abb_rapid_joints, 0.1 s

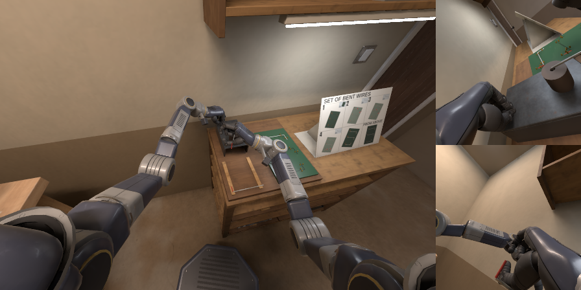R joints 14 32 -28 66 120 -68 -78, 527 43 195, 3 94 -35, 25 33 91, 8, tips 18 31 105, 18 63 108, 6 44 74, -10 40 66, -21 39 60. L joints 2 61 -10 34 55 -61 -62, 717 54 99, 19 -24 -95, -55 78 -30, 0, tips 15 -49 121, 22 -54 127, 4 -50 124, -12 -51 122, -27 -53 109. Torso joints 604. Base. Camera 107 8 623, 65 7 -75, 10 -99 0
T_ROB_R: MoveAbsJ [14.3,31.6,-28.4,65.8,119.6,-67.5,-78.3], vmax, fine, tool0;
T_ROB_R: g_MoveTo 7.7;
T_ROB_R: Set_thumb [18.3,30.8,105.5];
T_ROB_R: Set_index [18.0,63.2,107.5];
T_ROB_R: Set_middle [6.1,43.7,74.0];
T_ROB_R: Set_ring [-9.9,40.0,66.0];
T_ROB_R: Set_little [-21.4,39.2,59.7];
T_ROB_L: MoveAbsJ [2.1,60.8,-10.5,33.5,54.8,-61.4,-62.2], vmax, fine, tool0;
T_ROB_L: g_MoveTo 0.0;
T_ROB_L: Set_thumb [14.7,-48.9,121.4];
T_ROB_L: Set_index [22.2,-54.2,126.8];
T_ROB_L: Set_middle [3.9,-50.3,123.8];
T_ROB_L: Set_ring [-12.3,-50.7,121.7];
T_ROB_L: Set_little [-27.1,-52.6,108.7];
Set_torso [604.4];
Set_base [0.0,0.0,0.0];

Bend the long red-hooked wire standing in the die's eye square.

T_ROB_R: MoveAbsJ [13.4,30.3,-28.6,60.9,122.3,-72.5,-95.0], vmax, fine, tool0;
T_ROB_R: g_MoveTo 14.2;
T_ROB_R: Set_thumb [17.6,24.0,106.0];
T_ROB_R: Set_index [18.0,63.0,107.4];
T_ROB_R: Set_middle [5.9,44.1,73.6];
T_ROB_R: Set_ring [-9.9,40.0,66.2];
T_ROB_R: Set_little [-21.1,39.2,59.0];
T_ROB_L: MoveAbsJ [1.6,60.8,-10.5,30.4,54.8,-60.9,-63.4], vmax, fine, tool0;
T_ROB_L: Set_thumb [15.9,-49.9,120.4];
T_ROB_L: Set_index [20.6,-44.1,123.4];
T_ROB_L: Set_middle [3.7,-47.8,123.8];
T_ROB_L: Set_ring [-12.3,-51.5,121.7];
T_ROB_L: Set_little [-27.0,-52.7,108.7];
Set_torso [603.4];
